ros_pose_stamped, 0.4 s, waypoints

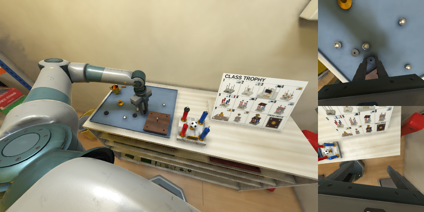R 527 -371 355, 0 0 -100, 0 -100 0, 128. L 475 337 30, 0 0 -100, 97 -22 1, 30. Head 28 49. Camera 124 37 601, 58 31 -75, 47 -88 0
right_pose: {position: {x: 0.5272, y: -0.3713, z: 0.3554}, orientation: {x: 1.000, y: 0.000, z: -0.001, w: 0.000}}
right_gripper: {position: 0.1280}
left_pose: {position: {x: 0.4751, y: 0.3372, z: 0.0302}, orientation: {x: 0.782, y: 0.623, z: 0.000, w: 0.003}}
left_gripper: {position: 0.0302}
head: {pan: 0.485, tilt: 0.850}

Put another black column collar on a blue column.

right_pose: {position: {x: 0.5273, y: -0.3716, z: 0.3552}, orientation: {x: 1.000, y: 0.000, z: -0.001, w: 0.000}}
left_pose: {position: {x: 0.5049, y: 0.2211, z: 0.1343}, orientation: {x: 0.783, y: 0.622, z: -0.001, w: 0.002}}
left_gripper: {position: 0.0000}
